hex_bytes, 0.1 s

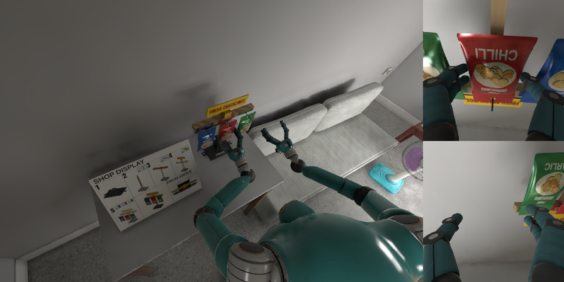R 400 754 651, -49 -28 83, -86 1 -51, 112, tips 0 -65 146, 12 64 147, -12 64 147. L 147 767 596, -45 -27 85, -88 -1 -47, 90, tips 0 56 145, 12 -51 146, -12 -51 146. Base. Camera 968, 7 81 58, 100 -9 0

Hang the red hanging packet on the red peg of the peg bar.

8008008008008008001CB80080080080080080080080080080580680B800800800680800800800800800800800800800800800800
